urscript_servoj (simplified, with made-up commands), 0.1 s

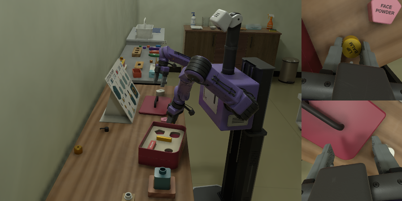R joints 121 126 81 130 -44 -128 27, 296 -486 910, 19 9 -98, 41 -91 0, 70. L joints 131 3 60 125 -72 -45 77, 315 -72 828, 18 -23 -96, -77 -64 0, 34. Torso joints 645. Base. Camera 724 1369 1617, -18 -90 -40, -98 19 3
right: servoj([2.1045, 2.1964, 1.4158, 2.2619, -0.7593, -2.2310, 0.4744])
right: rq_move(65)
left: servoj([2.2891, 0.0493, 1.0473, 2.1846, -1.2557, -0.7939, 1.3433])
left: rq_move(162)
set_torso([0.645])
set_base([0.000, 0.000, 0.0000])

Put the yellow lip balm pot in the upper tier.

right: servoj([2.0977, 2.2512, 1.4505, 2.1576, -0.7540, -2.2990, 0.4030])
left: servoj([2.3608, 0.2303, 1.1459, 2.2239, -1.0171, -0.9415, 1.1726])
left: rq_move(181)
set_base([0.000, 0.000, -0.0001])
